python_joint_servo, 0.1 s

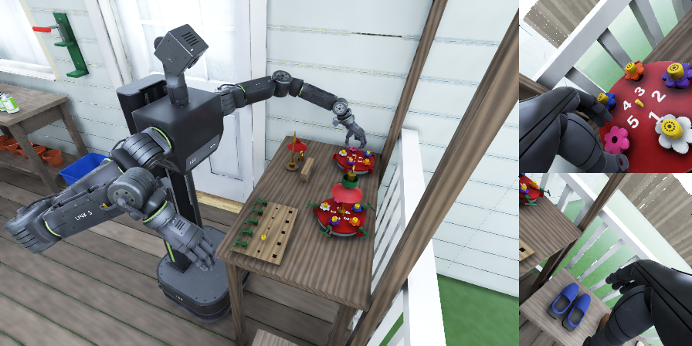R joints 143 98 -115 125 88 -81 19, 401 -379 249, 0 0 -100, 99 17 0, 81, tips 13 -10 103, 18 89 104, 3 90 105, -11 90 102, -24 88 86. L joints 99 70 -118 65 109 -36 -13, 578 540 73, 3 0 -100, -100 1 -3, 44, tips 13 -10 104, 20 -66 105, 5 -68 106, -8 -34 56, -18 -33 50. Torso joints 676. Base. Camera 711 -630 774, -38 68 -62, 88 48 0
right.servo_j([2.493, 1.712, -2.014, 2.182, 1.538, -1.415, 0.335])
right.gripper.move(0.081)
right.move_thumb(0.013, -0.010, 0.103)
right.move_index(0.018, 0.089, 0.104)
right.move_middle(0.003, 0.090, 0.105)
right.move_ring(-0.011, 0.090, 0.102)
right.move_little(-0.024, 0.088, 0.086)
left.servo_j([1.726, 1.224, -2.052, 1.139, 1.908, -0.623, -0.225])
left.gripper.move(0.044)
left.move_thumb(0.013, -0.010, 0.104)
left.move_index(0.020, -0.066, 0.105)
left.move_middle(0.005, -0.068, 0.106)
left.move_ring(-0.008, -0.034, 0.056)
left.move_little(-0.018, -0.033, 0.050)
torso.move(0.676)
base.move(0.000, 0.000, 0.000)

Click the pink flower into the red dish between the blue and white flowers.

right.servo_j([2.492, 1.712, -2.015, 2.182, 1.538, -1.414, 0.335])
left.servo_j([1.720, 1.221, -2.050, 1.135, 1.913, -0.618, -0.229])
left.gripper.move(0.041)
left.move_thumb(0.012, -0.012, 0.104)
left.move_middle(0.005, -0.066, 0.105)
left.move_ring(-0.009, -0.034, 0.056)
